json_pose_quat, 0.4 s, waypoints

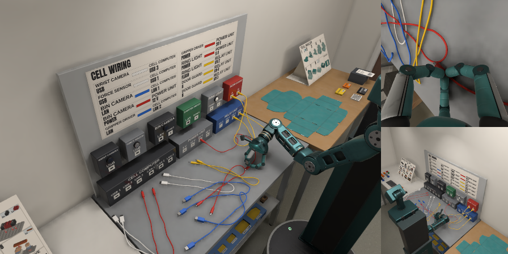R 162 -431 7, 55 0 -83, -83 1 -55, 6, tips 0 -9 134, 10 6 137, -11 6 136. Base. Camera 1043 18 976, -57 -55 -61, -70 71 1
{"arm": {"position": [0.162, -0.431, 0.007], "rotation": [0.205, -0.673, 0.681, -0.203], "gripper": 0.006, "thumb": [0.000, -0.009, 0.134], "index": [0.010, 0.006, 0.137], "middle": [-0.011, 0.006, 0.136]}, "base": [0.000, 0.000, 0.000]}

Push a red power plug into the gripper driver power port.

{"arm": {"position": [0.163, -0.432, 0.040], "rotation": [0.206, -0.673, 0.681, -0.204], "gripper": 0.000, "thumb": [0.000, -0.003, 0.131], "index": [-0.001, 0.000, 0.127], "middle": [0.001, -0.001, 0.127]}}
